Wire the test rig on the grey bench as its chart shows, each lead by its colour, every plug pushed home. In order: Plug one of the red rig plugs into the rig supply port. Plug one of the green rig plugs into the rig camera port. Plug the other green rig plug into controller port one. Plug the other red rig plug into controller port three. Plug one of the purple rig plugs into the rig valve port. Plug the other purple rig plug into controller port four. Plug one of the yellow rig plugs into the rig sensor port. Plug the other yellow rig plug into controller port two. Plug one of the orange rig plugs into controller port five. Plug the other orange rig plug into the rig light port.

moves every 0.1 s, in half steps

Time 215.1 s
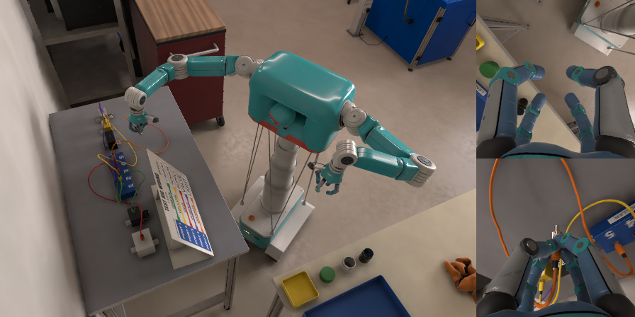C552 R405818539489599504413493452003t500499621i506500623m500515622r486500622e450772598 L604787446488599501438492578039t500526623i526500623m500474623r474500623e680753445

R411460507508482535500
R420456507507482536500
R428454508506484536500
R434460509506486536500t500523480i462500461m500463469r536500469
R439474509505484537500t500520483i465500467m500466474r533500474
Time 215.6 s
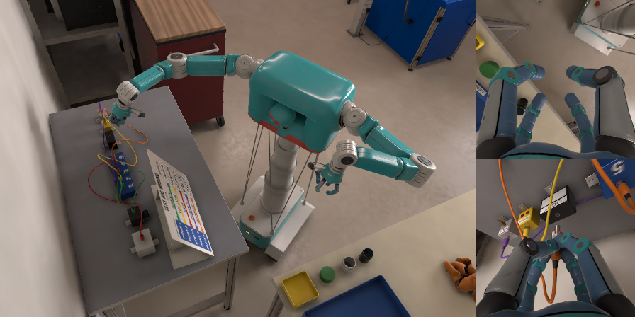C552 R383808541458591506427471439003t500499621i506500623m500515622r486500622e449768595 L604787446488599501438492578039t500526623i526500623m500474623r474500623e680753445

R446494508503482537500t500517487i468500473m500470479r529501479e501498522
R456524508502482534500t500519485i466500470m501468476r531501476
R467550509501482531500t500517486i468500472m501470478r529501478
R482560505500484524500
R494552504500490515500
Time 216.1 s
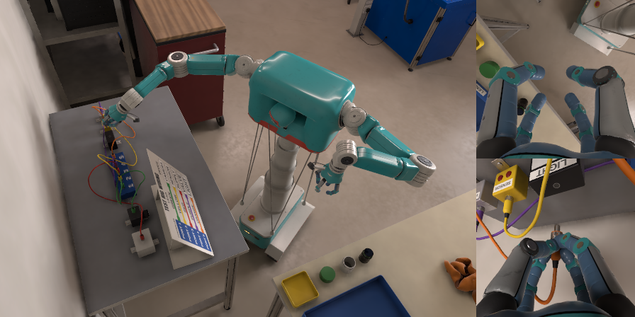C552 R371816543433574500448453428003t500499620i506500623m500516622r486500622e450772602 L604787446488599501438492578039t500526623i526500623m500474623r474500623e680753445

R502530501499494506500r529501479
R502508501499498502500r529501479
Rr529501479
Rr529501479
Rr529501479
